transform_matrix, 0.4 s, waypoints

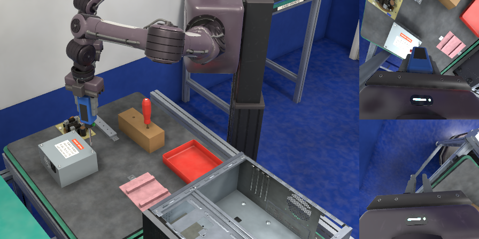R 526 -190 115, 0 0 -100, -99 15 0, 17. L 445 320 265, 1 0 -100, -93 37 -1, 42. Base. Camera 161 1563 1183, -1 -79 -61, -100 -1 2
right matrix: -0.153 -0.988 0.004 0.526 -0.988 0.153 -0.004 -0.190 0.003 -0.005 -1.000 0.115; gripper: 0.017
left matrix: -0.372 -0.928 0.008 0.445 -0.928 0.372 0.003 0.320 -0.006 -0.006 -1.000 0.265; gripper: 0.042
base: 0.000 0.000 0.000

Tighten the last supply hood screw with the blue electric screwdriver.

right matrix: -0.153 -0.988 0.005 0.526 -0.988 0.153 -0.005 -0.190 0.004 -0.005 -1.000 0.114
left matrix: -0.372 -0.928 0.007 0.444 -0.928 0.372 0.003 0.321 -0.005 -0.005 -1.000 0.244; gripper: 0.032
